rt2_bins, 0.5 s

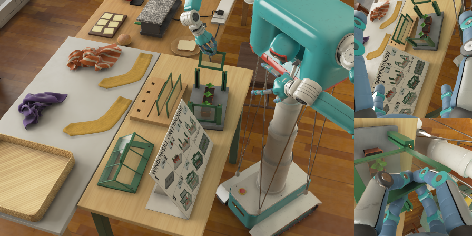R 184 -369 270, -37 37 -85, 4 92 38, 2, tips 0 -8 123, 8 0 123, 0 8 123, -8 0 123. L 314 145 518, -11 -85 -51, -99 5 13, 126, tips 0 73 123, 73 0 123, 0 -73 123, -73 0 123. Base. Camera 1186 932 1564, -35 -58 -73, -84 54 -3

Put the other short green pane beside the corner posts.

0 127 129 116 130 130 128 255 128 128 128 128 128 128 128 128 128 128 128 128 128 128 128 128 128 128 0 128 128 128 128 128 128 128 128 128 128 128 128 128 128 128
